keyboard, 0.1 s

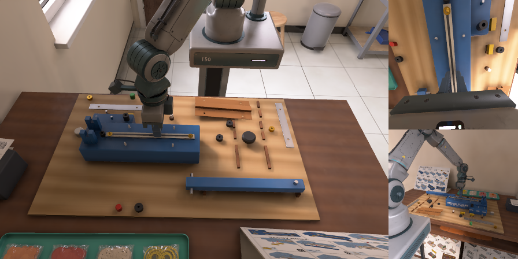R -86 542 440, -1 100 0, 1 0 100, 13. Base. Camera 646, 2 77 63, 100 -3 0

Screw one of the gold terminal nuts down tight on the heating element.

> a11 r3 w9 q2
